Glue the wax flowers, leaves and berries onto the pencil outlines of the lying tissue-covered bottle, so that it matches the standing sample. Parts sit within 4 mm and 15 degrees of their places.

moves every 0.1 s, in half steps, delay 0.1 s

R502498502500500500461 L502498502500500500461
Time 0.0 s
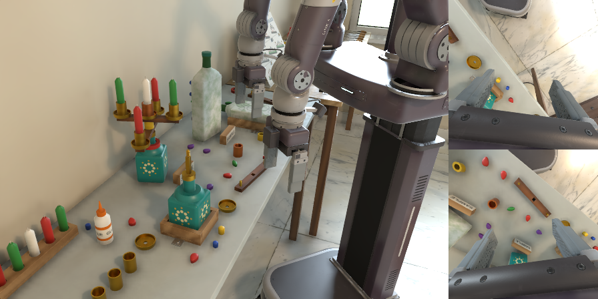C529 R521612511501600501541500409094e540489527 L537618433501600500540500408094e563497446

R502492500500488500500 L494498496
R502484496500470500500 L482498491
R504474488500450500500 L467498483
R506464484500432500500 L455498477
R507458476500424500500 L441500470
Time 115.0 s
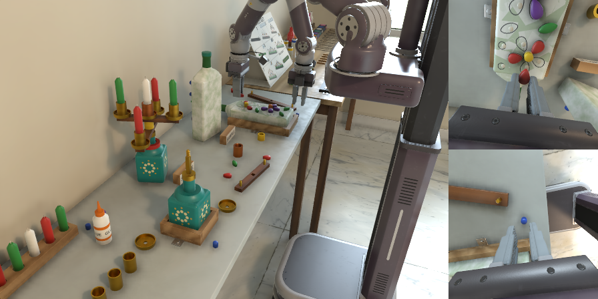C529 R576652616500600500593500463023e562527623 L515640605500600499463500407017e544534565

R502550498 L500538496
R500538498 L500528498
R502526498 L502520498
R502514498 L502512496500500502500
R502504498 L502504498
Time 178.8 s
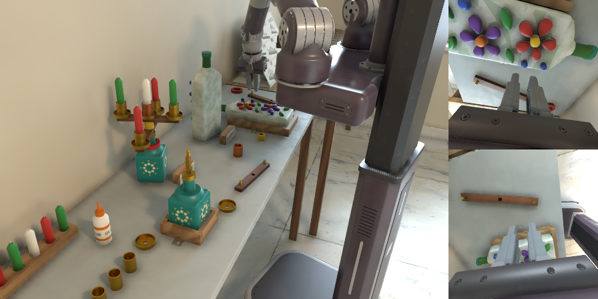C529 R564621632500600500590500456019e579501606 L529630612507598521406500534017e535523552

L480404445486490504500
L474416425486490504500
L467438407484490502500
L463460395484490502500
L463478399484490504500
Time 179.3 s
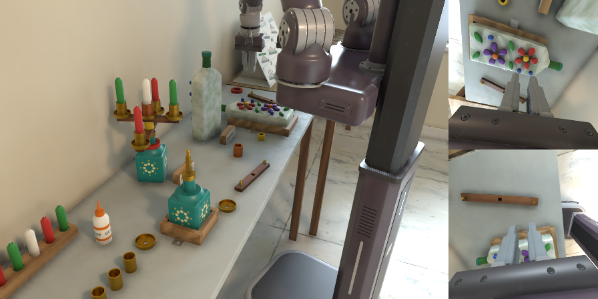C529 R564621632500600500590500456019e579501606 L523611594503599511403500526017e534505542

L467490407484490504500
L476496425486492502500
L482498444490494502500
L489498468
hold
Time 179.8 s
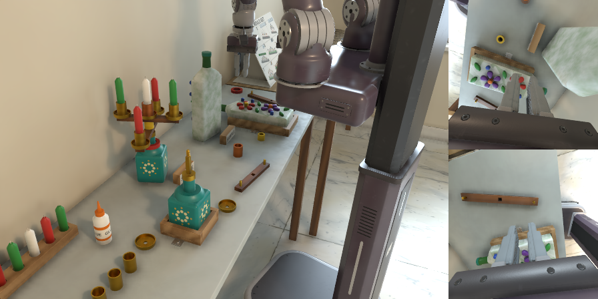C529 R564621632500600500590500456019e579501606 L516609575500600501402500519017e531497533

hold
hold
hold
hold
L502500494
hold
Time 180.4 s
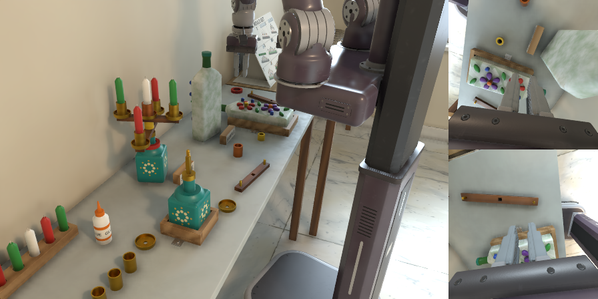C529 R564621632500600500590500456019e579501606 L516609574500600500402500519017e531497533

hold
L500498498
hold
hold
hold
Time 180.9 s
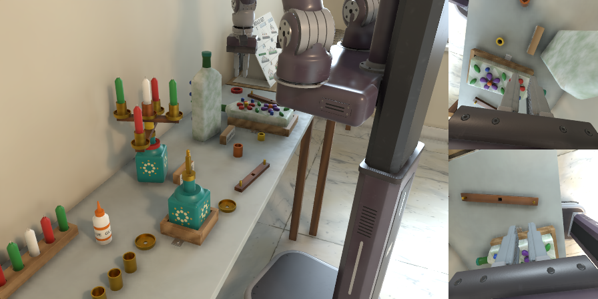C529 R564621632500600500590500456019e579501606 L516609574500600500402500519017e531497533

hold
hold
hold
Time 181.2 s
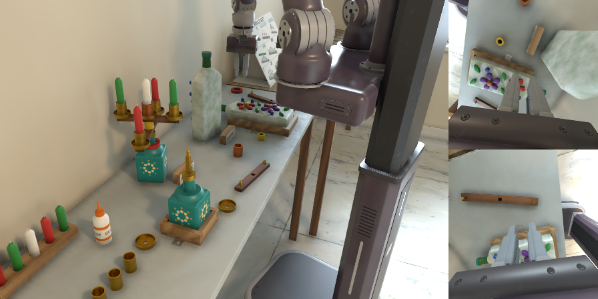C529 R564621632500600500590500456019e579501606 L516609574500600500402500519017e531497533

hold
hold
hold
hold
hold
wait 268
done
